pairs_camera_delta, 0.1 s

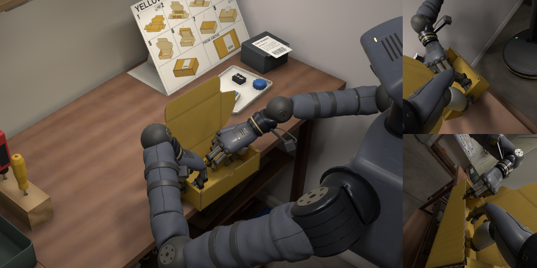R 51 83 1767, -43 63 65, -77 13 -63, 39, tips 14 20 124, 24 74 125, 6 74 125, -10 40 66, -21 39 60. L -35 142 1668, -14 76 64, -85 24 -47, 17, tips 14 -37 123, 23 -71 125, 5 -68 124, -10 -43 57, -22 -42 51. Base. Camera 1227, 1 -76 -64

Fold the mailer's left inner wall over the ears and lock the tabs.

R: position x=+0 y=+11 z=+11 rotation rx=-0.8 ry=+0.1 rz=-0.4 grip=+14 thumb thumb_x=+6 thumb_y=-14 thumb_z=+1 index index_x=+0 index_y=+0 index_z=+0 middle middle_x=+0 middle_y=+0 middle_z=+0 ring ring_x=+0 ring_y=+0 ring_z=+0 little little_x=-1 little_y=+0 little_z=+0 | L: position x=-1 y=+5 z=+4 rotation rx=-0.5 ry=+0.4 rz=+0.1 grip=-15 thumb thumb_x=+6 thumb_y=-33 thumb_z=-17 index index_x=-1 index_y=+15 index_z=-4 middle middle_x=+0 middle_y=+14 middle_z=-5 ring ring_x=+0 ring_y=+0 ring_z=+0 little little_x=+0 little_y=+0 little_z=+0
